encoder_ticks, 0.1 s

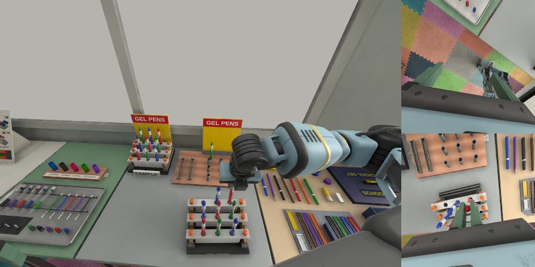R joints 93 52 -90 130 -114 89 -85, 394 -216 203, 27 -7 -96, -28 -96 -1, 11. L joints 108 83 -98 129 -91 88 -135, 327 382 236, 1 0 -100, 0 -100 0, 110. Torso joints 501. Base. Head -16 36. Camera 120 -24 648, 78 -22 -59, -27 -96 0
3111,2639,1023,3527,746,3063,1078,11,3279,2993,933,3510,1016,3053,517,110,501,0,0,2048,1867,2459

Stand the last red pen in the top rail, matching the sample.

3091,2637,1011,3521,719,3049,1080,8,3279,2993,933,3510,1016,3053,517,110,501,0,0,2048,1866,2460
